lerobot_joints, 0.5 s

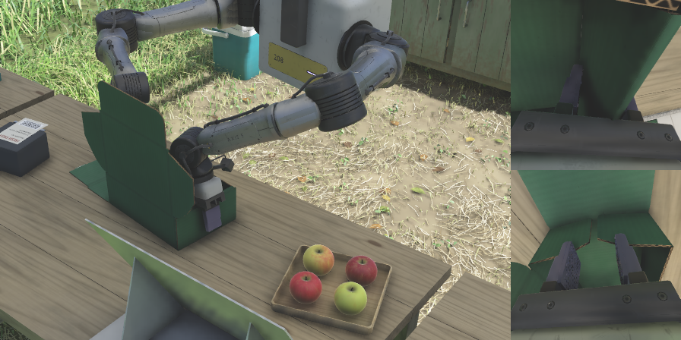R joints 86 22 -89 89 86 -90 -25, 559 -63 892, 1 0 -100, -100 -3 -1, 45. L joints 103 28 -123 94 93 -76 64, 553 190 838, 0 25 -97, -2 97 25, 32. Torso joints 232. Base. Camera 1420 1268 1846, -58 -62 -54, -74 68 1
{"right_j1.pos": 86.4, "right_j2.pos": 22.2, "right_j3.pos": -88.9, "right_j4.pos": 89.0, "right_j5.pos": 86.1, "right_j6.pos": -89.6, "right_j7.pos": -25.2, "right_grip.pos": 48, "left_j1.pos": 102.8, "left_j2.pos": 27.8, "left_j3.pos": -123.2, "left_j4.pos": 93.7, "left_j5.pos": 93.4, "left_j6.pos": -75.7, "left_j7.pos": 63.9, "left_grip.pos": 34, "t1.pos": 232.0, "forward.pos": 0.0, "left.pos": 0.0, "turn_left.pos": 0.0}

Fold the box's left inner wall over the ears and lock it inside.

{"right_j1.pos": 85.7, "right_j2.pos": 22.0, "right_j3.pos": -89.2, "right_j4.pos": 88.4, "right_j5.pos": 86.1, "right_j6.pos": -89.3, "right_j7.pos": -25.4, "right_grip.pos": 50, "left_j1.pos": 102.9, "left_j2.pos": 28.1, "left_j3.pos": -124.5, "left_j4.pos": 94.6, "left_j5.pos": 91.7, "left_j6.pos": -76.1, "left_j7.pos": 65.0, "left_grip.pos": 32, "t1.pos": 230.7, "forward.pos": 0.0, "left.pos": 0.0, "turn_left.pos": 0.0}
